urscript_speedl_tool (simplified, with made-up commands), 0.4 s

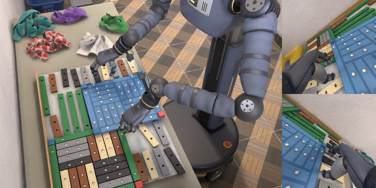R -174 1017 1060, -17 99 -4, -96 -17 -20, 55, tips 16 12 124, 24 82 126, 6 82 125, -10 40 66, -22 40 60. L -35 1014 754, 0 100 0, 90 0 45, 34, tips 15 -22 125, 24 -71 125, 6 -71 125, -10 -40 66, -22 -39 60. Base. Camera 1810, 0 74 68, 100 0 0

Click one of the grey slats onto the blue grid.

right: speedl(in_tool([-0.122, 0.060, -0.005, 0.20, 0.01, -0.13]), a=5)
right: rq_move(189)
right: set_thumb([0.001, 0.024, -0.002])
right: set_index([-0.001, -0.016, -0.001])
right: set_middle([0.000, -0.014, -0.001])
right: set_ring([0.000, -0.001, -0.003])
right: set_little([0.001, 0.000, -0.003])
left: speedl(in_tool([0.000, 0.000, 0.000, 0.00, 0.00, 0.00]), a=5)
left: rq_move(164)
left: set_thumb([0.000, 0.000, 0.000])
left: set_index([0.000, 0.000, 0.000])
left: set_middle([0.000, 0.000, 0.000])
left: set_ring([0.000, 0.000, 0.000])
left: set_little([0.000, 0.000, 0.000])
set_base([0.000, 0.000, 0.000])
